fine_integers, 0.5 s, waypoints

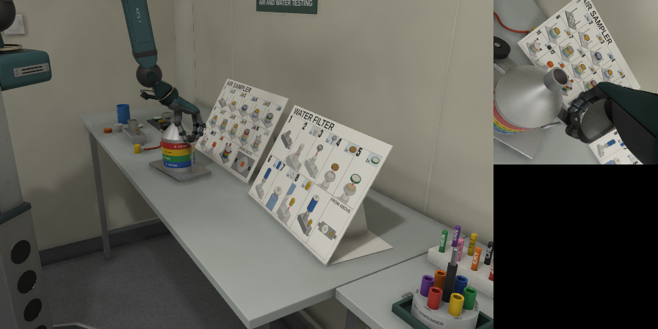R 400 -367 992, -10 -14 -98, 82 -57 0, 20, tips 10 30 124, 25 62 125, 6 67 125. Base. Camera -800 -1024 1412, 87 33 -36, 36 -93 0
39968,-36706,99184,27018,14138,-2360,2010,1010,2957,12350,2492,6238,12466,606,6697,12464,0,0,0

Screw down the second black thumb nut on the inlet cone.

39696,-36950,99289,30759,7549,2525,336,2048,6249,10860,2165,4769,11907,497,4849,11614,2,0,4
